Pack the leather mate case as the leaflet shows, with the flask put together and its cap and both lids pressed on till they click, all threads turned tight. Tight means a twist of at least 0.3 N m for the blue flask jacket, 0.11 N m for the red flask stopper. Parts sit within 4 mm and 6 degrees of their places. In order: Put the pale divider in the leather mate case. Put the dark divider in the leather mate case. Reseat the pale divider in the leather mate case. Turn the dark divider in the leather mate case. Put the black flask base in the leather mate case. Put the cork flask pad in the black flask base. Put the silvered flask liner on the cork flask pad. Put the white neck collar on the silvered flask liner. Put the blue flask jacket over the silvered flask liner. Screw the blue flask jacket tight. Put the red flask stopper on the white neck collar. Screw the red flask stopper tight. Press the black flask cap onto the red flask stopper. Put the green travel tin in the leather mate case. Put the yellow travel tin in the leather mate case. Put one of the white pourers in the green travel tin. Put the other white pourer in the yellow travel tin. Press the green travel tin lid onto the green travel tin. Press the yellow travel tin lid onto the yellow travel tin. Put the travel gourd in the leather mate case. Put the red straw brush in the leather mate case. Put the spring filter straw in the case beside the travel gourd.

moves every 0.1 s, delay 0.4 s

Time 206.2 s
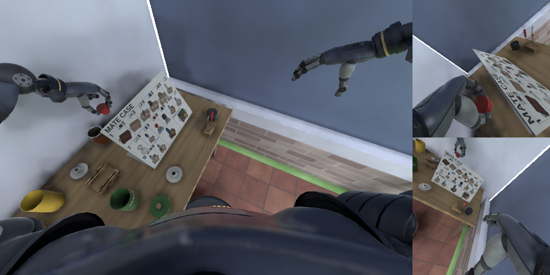C560 R590576343500600500418500558096t515480619i522613620m504614621r488615617l472609599e638547259 L399603346499600500453500411035t515481624i524431625m506430625r490457556l478458551e365565250 E495560

L553500499500490499500
L553504498500490500500
L554505498500489500500
L554505499500489500500
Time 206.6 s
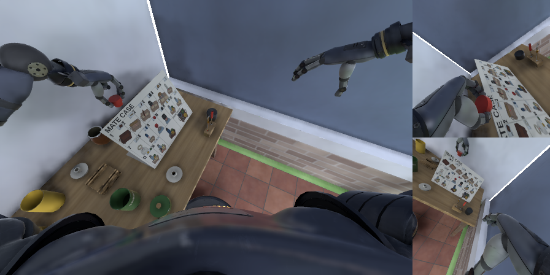C560 R590576343500600500418500558096t515480619i522613620m504614621r488615617l472609599e638547259 L419593346500600500466500406035t515481624i524431625m506430625r490457556l478458551e367565258 E495560

R500501500 L553506499500490500500e533510543
L552507499500490500500e536509541
L544510499500491500500e535509534
L531513499500494500500
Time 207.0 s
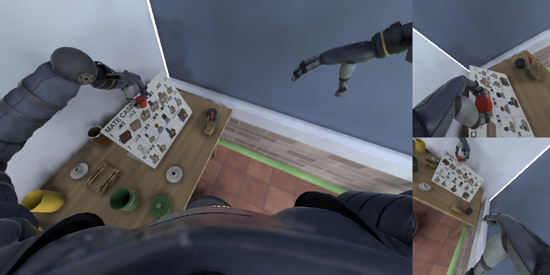C560 R590576343500600500418500558096t515480619i522613620m504614621r488615617l472609599e638547259 L443594345500600500482500402035t515481624i524431625m506430625r490457556l478458551e375572273 E495560

L517512499500496500500t501483497i499507499
L506507499t501486497i499506499m500508497
hold
hold
